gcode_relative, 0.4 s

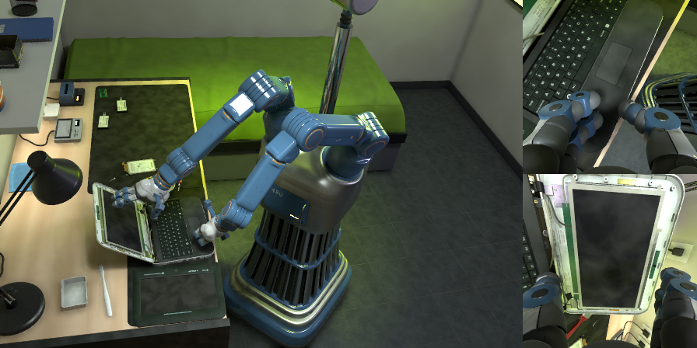R 613 -293 143, 51 -42 -76, 59 -48 65, 115, tips 0 -72 115, 15 70 118, -15 71 117. L 494 -105 51, -8 -54 -84, -98 20 -3, 20, tips 0 22 116, 15 -20 117, -15 -20 117. Camera 1386 570 1324, -65 -37 -67, -56 82 9

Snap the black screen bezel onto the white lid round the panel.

T1 G91 G1 X0.4 Y1.7 Z-0.8 A-0.2 B0.7 C1.0 S114.6
T1 M100 (thumb) 0.0 2.0 0.9
T1 M100 (index) 0.0 -1.5 -0.1
T1 M100 (middle) 0.0 -2.9 -0.1
T2 G91 G1 X3.8 Y-0.6 Z26.5 A-0.2 B-1.6 C0.2 S26.8
T2 M100 (middle) 0.1 -1.2 0.0
